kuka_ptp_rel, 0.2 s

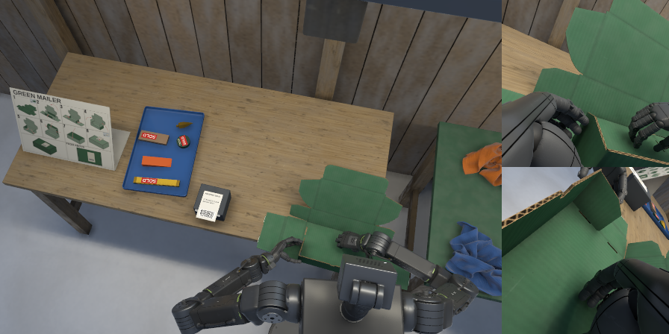R joints 25 41 -59 122 -140 63 170, 400 -60 818, 9 -12 -99, 30 95 -9, 40, tips 13 13 105, 18 65 106, 3 66 105, -10 66 102, -23 67 92. L joints -18 60 -32 120 -12 7 120, 360 127 856, -2 -93 -38, -100 1 1, 60, tips 13 -4 105, 19 -78 105, 3 -75 105, -10 -76 102, -23 -76 91. Torso joints 755. Base. Camera -121 225 2594, 43 6 -90, 8 -100 -2

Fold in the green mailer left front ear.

R: GRIP(44.0)
L: PTP_REL {A1 -0.37, A2 -0.09, A3 0.23, A4 0.03, A5 0.01, A6 0.08, A7 -0.22}
L: GRIP(58.7)
L: SET_index({index_x 0.4, index_y 1.7, index_z 1.0})
